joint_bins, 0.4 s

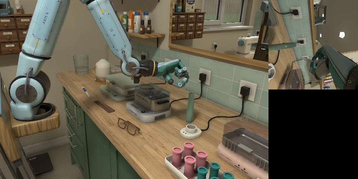R joints 19 17 -4 137 0 -53 -45, 752 -305 211, 48 -68 -56, 87 25 43, 0, tips 18 35 106, 19 54 108, 6 45 63, -10 43 56, -22 42 51. Torso joints 665. Camera 162 -920 483, 47 82 -34, 87 -50 0

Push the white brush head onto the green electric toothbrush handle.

126 134 127 114 88 135 107 0 128 128 129 128 128 128 128 128 128 128 128 128 128 128 128 128
